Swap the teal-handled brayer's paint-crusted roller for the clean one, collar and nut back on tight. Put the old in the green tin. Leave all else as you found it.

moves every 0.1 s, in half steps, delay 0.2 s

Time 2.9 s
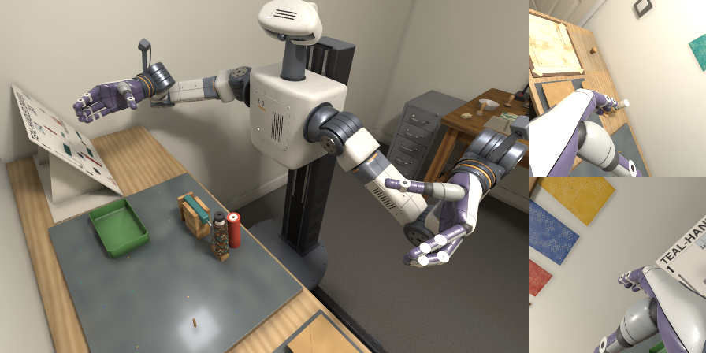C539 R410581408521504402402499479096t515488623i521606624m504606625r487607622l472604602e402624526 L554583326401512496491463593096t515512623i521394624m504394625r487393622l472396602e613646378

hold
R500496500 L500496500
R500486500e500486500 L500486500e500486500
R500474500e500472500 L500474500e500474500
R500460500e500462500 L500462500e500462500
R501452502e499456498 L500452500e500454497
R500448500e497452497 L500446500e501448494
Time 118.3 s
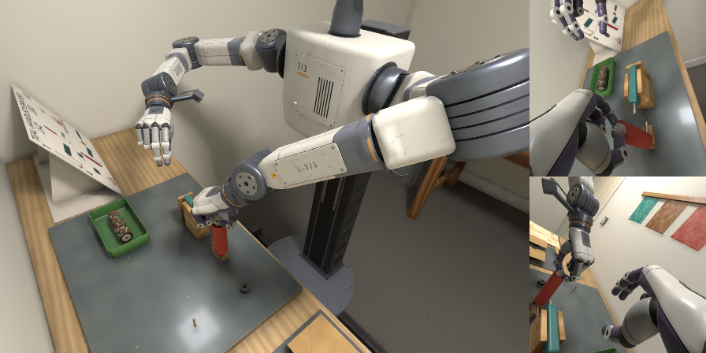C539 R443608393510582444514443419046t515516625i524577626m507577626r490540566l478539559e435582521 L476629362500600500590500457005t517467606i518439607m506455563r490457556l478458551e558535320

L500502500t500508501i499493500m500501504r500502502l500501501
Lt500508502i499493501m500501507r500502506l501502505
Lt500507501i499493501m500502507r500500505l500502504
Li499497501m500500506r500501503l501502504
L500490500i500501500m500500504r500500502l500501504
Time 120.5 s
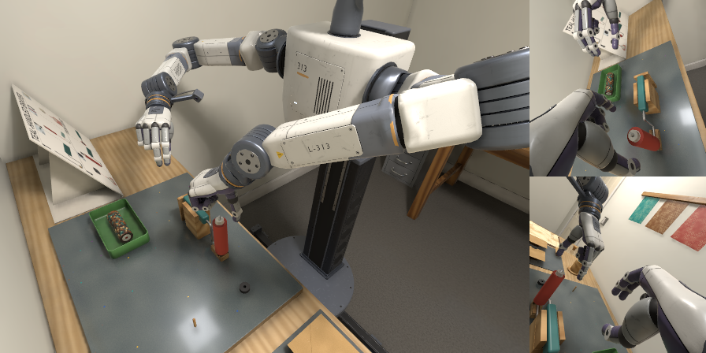C539 R443607393510582444514443419046t515516625i524577626m507577626r490540566l478539559e435582521 L477617362500600500590500457062t518504624i515399624m506456574r490459565l478461559e564532320

hold
hold
L505500493t500494501i500506501
L508500488t500488502i500518502
L513500482t500487501
L518500478t500487500i500514500
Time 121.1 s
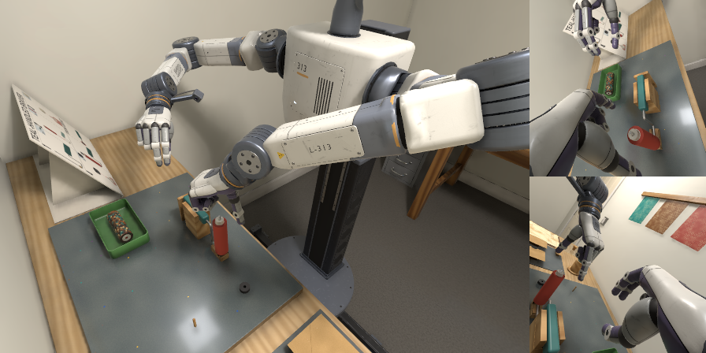C539 R443608394510582444514443419046t515516625i524577626m507577626r490540566l478539559e435582521 L477617361500600500590500457067t515509624i515398624m506456574r490459565l478461559e565532319

L522500472t500490500i500511500
L525500467t500488500i500511500
L527500466t500487500i500512500
L527500463t500489500i500505500
L528502462t500491500i500505500e542510495
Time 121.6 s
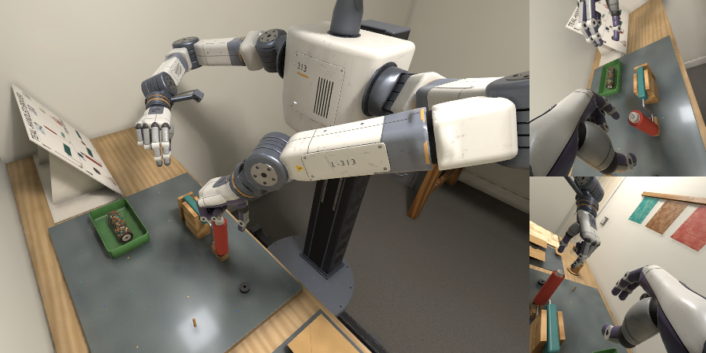C539 R443607393510582444514443419046t515516625i524577626m507577626r490540566l478539559e435582521 L482617354500600500590500457037t515490625i515421626m506456574r490459565l478461559e573535317

L530502461t500492499i500511498m500500499e540502499
L530506463t500499500i500502500m500500501e534498501
L527514466t501490498i501511498m499500500l501500500e530500499
L520526471t500501500i500496501m500500501e516508497
L514534479
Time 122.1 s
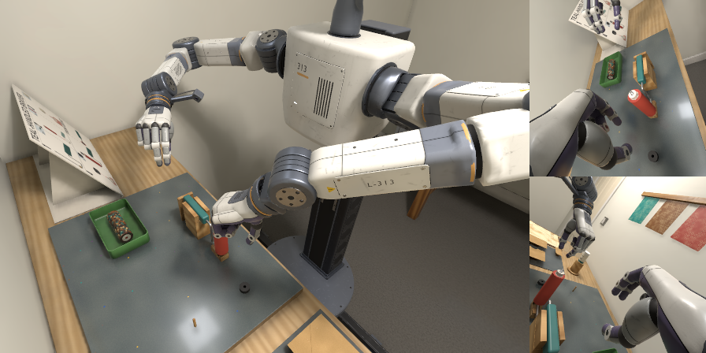C539 R443607393510582444514443419046t515516625i524577626m507577626r490540566l478539559e435582521 L490618345500600500590500457020t515479624i516431625m506456574r490459565l478461559e583538315

L507536489e493506498
L502534496i499497500e483496501
L500530500
L501524502
L501518502
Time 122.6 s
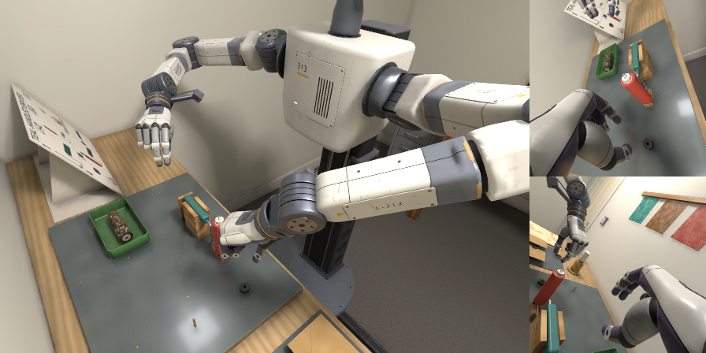C539 R443608393510582444514443419046t515516625i524577626m507577626r490540566l478539559e435582521 L493627341500600500590500457021t515479624i515428625m507456574r490459565l479461559e584539315

L500512500
hold
L500502500
hold
hold
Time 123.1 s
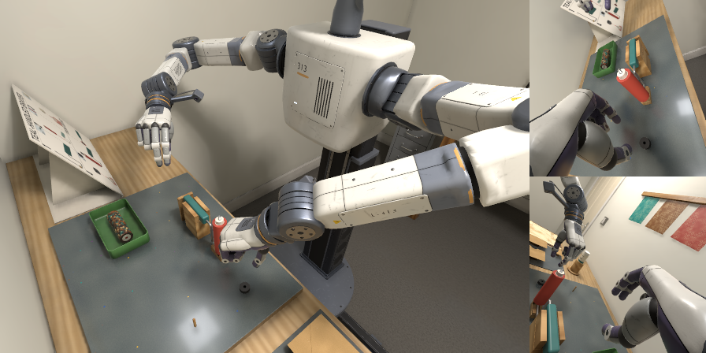C539 R443608393510582444514443419046t515516625i524577626m507577626r490540566l478539559e435582521 L493630341500600500590500457022t515479624i515428625m507456574r490459565l479461559e582540315

R500498500 L500502500
Re500504500 L500508500e498506501
R500498500e498512501 L500518500e498516501
Re497518500 L500526500e500524500
Re497520500 L500530500e500532500
Re497524500 L500534500e500536500
Re497528500 L500538500e500540500
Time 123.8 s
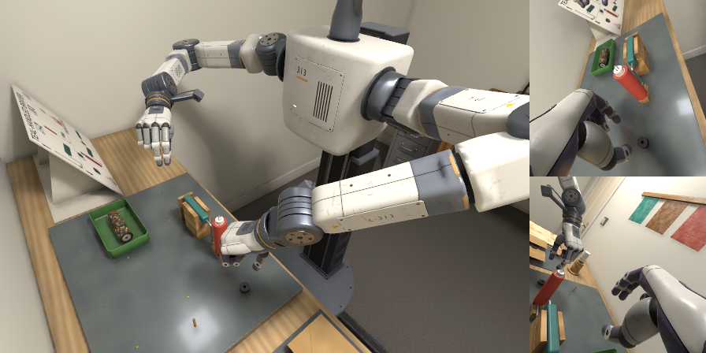C539 R443607393510582444514443419046t515516625i524577626m507577626r490540566l478539559e435584521 L493634341500600500590500457022t515479624i515428625m507456574r490459565l479461559e582543315

Re496528498 L500538500e500540500
Re496526498 L500536500e500538500
R500500500e497524497 L500534500e500534500
R500500500e497520497 L500528500e500528500
Re499514498 L500520500e500520500
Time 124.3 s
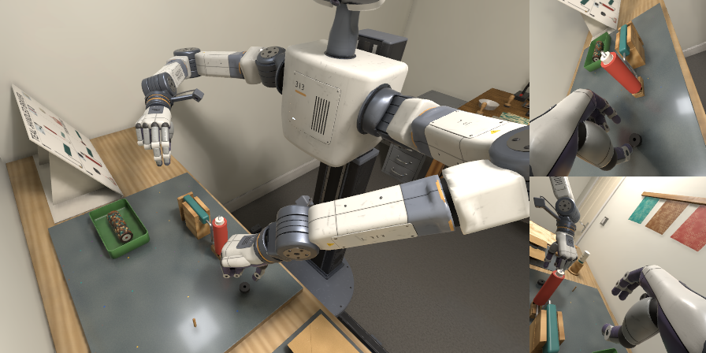C539 R443607393510582444514443419046t515516625i524577626m507577626r490540566l478539559e434591521 L493643341500600500590500457022t515479624i515428625m507456574r490459565l479461559e582553315

L500510500e500512500
hold
L500502500
hold
hold
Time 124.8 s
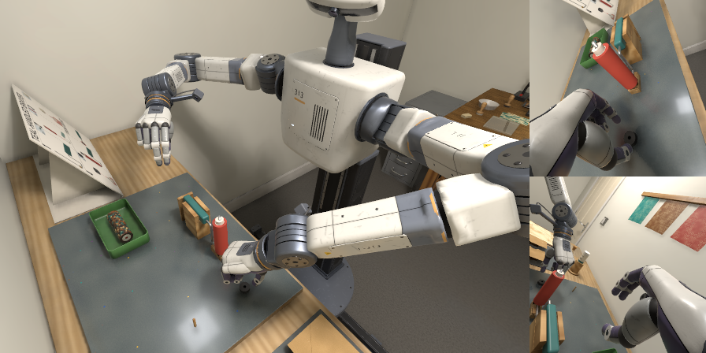C539 R443607393509582444514443419046t515516625i524577626m507577626r490540566l478539559e434594521 L493648341500600500590500457022t515479624i515428625m507456574r490459565l479461559e582557315

hold
L500514497
L499528496
L499534496
L497530497
L499526498
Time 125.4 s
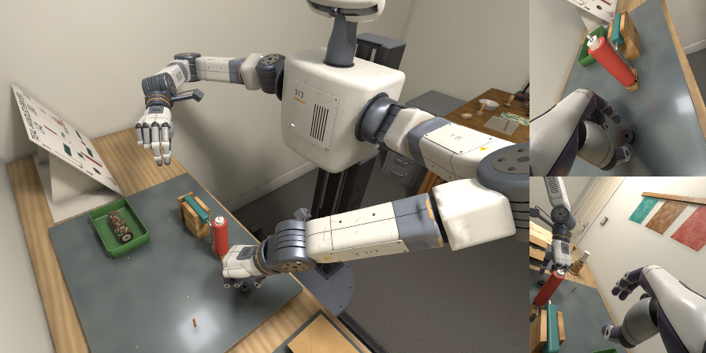C539 R443607394510582444514443419046t515516625i524577626m507577626r490540566l478539559e434594521 L493651341500600500590500457022t515479624i515428625m507456574r490459565l479461559e581559314

L500522500
hold
L500504500
hold
hold
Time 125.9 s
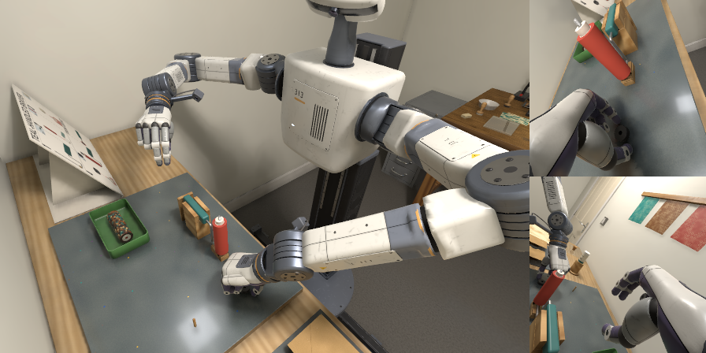C539 R443607394510582444514443419046t515516625i524577626m507577626r490540566l478539559e434594521 L492656340500600500590500457022t515479624i515428625m507456574r490459565l479461559e579562313

Lt500488500i501511500
hold
Lt500488500i501512500
Lt500497499i500505499
Lt501493498i501509497m500500497r500500498l500500498
Lt501489496i502513495r500500497
Li502512496m500500497l501500497
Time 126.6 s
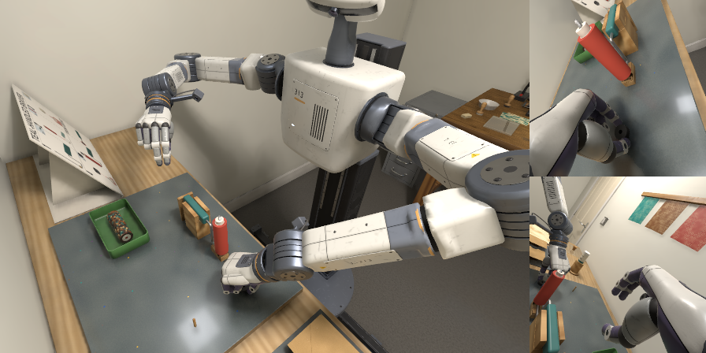C539 R443607394510582444514443419046t515516625i524577626m507577626r490540566l478539559e434594521 L492656341500600500590501457009t515469625i515435626m507456574r490459565l479461559e579562313

Lt501488497i502512497m500500497r500500497
Lm500500497r500500497l501499497
Lm500500497
Lm500500497r500500497l500500498
L500500500m500500497l500500498
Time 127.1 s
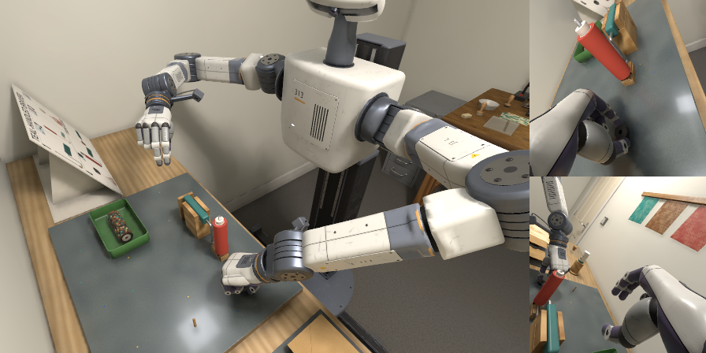C539 R443607394510582444514443419046t515516625i524577626m507577626r490540566l478539559e434594521 L492656340500600500590500457008t516469624i516437625m507456570r490459561l479461556e579562313

L500482500
L500460500t500488496m500500497r500499498l500499498
L500430500
L501412502
L500398500m500499498r499499499l500499499
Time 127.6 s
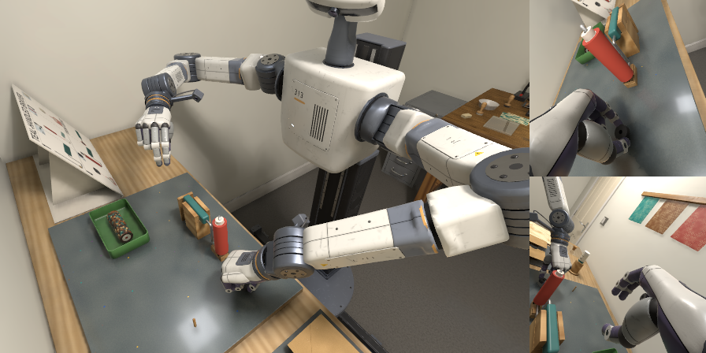C539 R443607393510582444514443419046t515516625i524577626m507577626r490540566l478539559e434594521 L492653340500600500590500457008t516469624i516437625m507456566r490459558l479460553e580560314

L498392501
L497390503
L493394511r500499499
L479418532
L464446554e459448523
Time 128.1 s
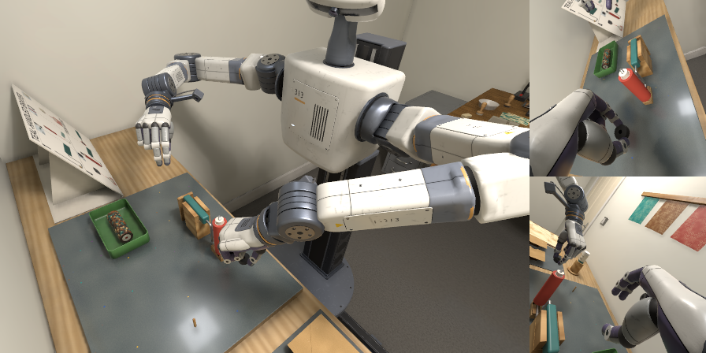C539 R443607393510582444514443419046t515516625i524577626m507577626r490540566l478539559e434594521 L492627341500600500590500457008t515469624i516437625m507455563r490458557l478459551e590552317

L453476569
L449494574
L455504569
L464506560e441484516
L476514540e457500507
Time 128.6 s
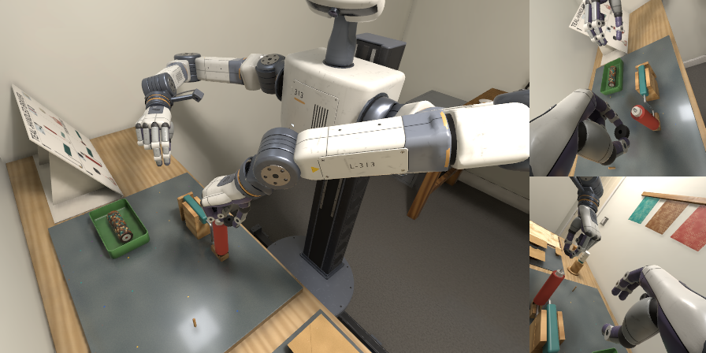C539 R443607394510582444514443419046t515516625i524577626m507577626r490540566l478539559e434594521 L483614354500600500590500457008t515469624i516437625m507455563r490457556l478459551e579540323

L488520520e476504502
L497516505
L500506500
hold
hold
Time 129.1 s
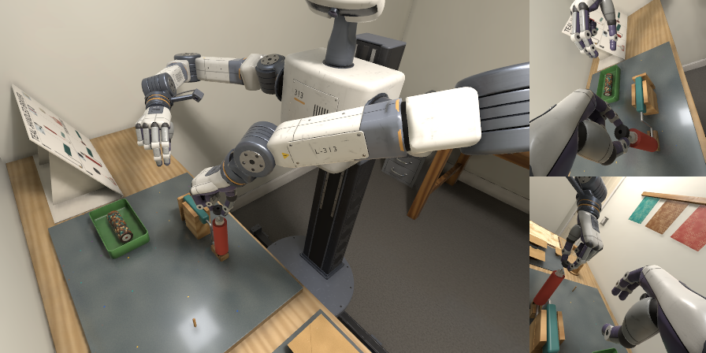C539 R443607393510582444514443419046t515516625i524577626m507577626r490540566l478539559e434594521 L477617363500600500590500457008t515469624i516437625m507455563r490457556l478459551e569538325

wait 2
L502504499t502489497i501512496
L502506499
L502508499
L502508499
L500508500
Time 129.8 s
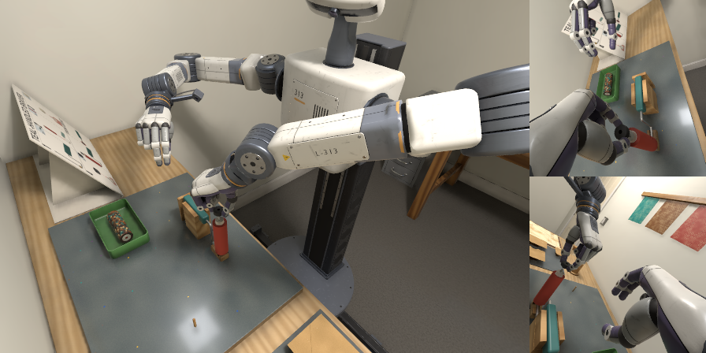C539 R443607393510582444514443419046t515516625i524577626m507577626r490540566l478539559e434594521 L477618363500600500590500457008t516469624i515437625m507455563r490457556l478459551e569538325

L500506500
L500506500
L500506500e499510493
L500508500t499488497e500514490
L500508500e501514492
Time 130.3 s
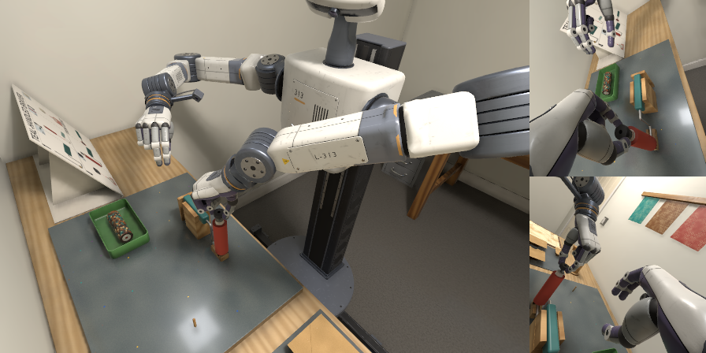C539 R443607393510582444514443419046t515516625i524577626m507577626r490540566l478539559e434594521 L478620363500600500590500457008t516469624i515437625m507455563r490457556l478459551e569539324

Le499508496
R500500500
hold
hold
hold
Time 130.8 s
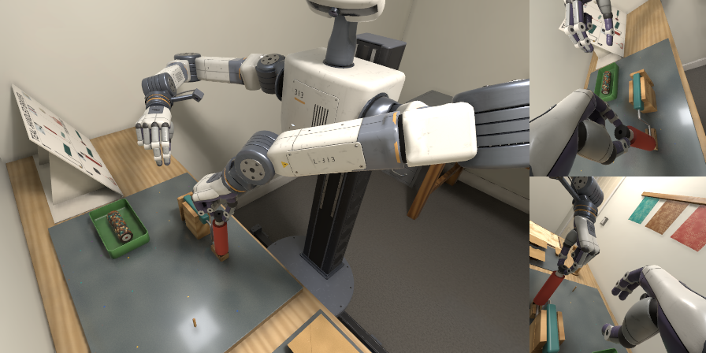C539 R443607393510582444514443419046t515516625i524577626m507577626r490540566l478539559e434594521 L478621363500600500590500457008t516469624i515437625m507455563r490457556l478459551e569541323

Lt500494498i501506498m500500501r500500501l500500501
Lt500504500i500496500m500500502r500501502l500501502
Lt500505500i500495500m500500503r500501503
Lm500500503l501501502
Lr500500502l501500502
Lm500500502
Lt500499500i500502500r500500501
Lt500494499i500507499m500500502r500500501l500500501
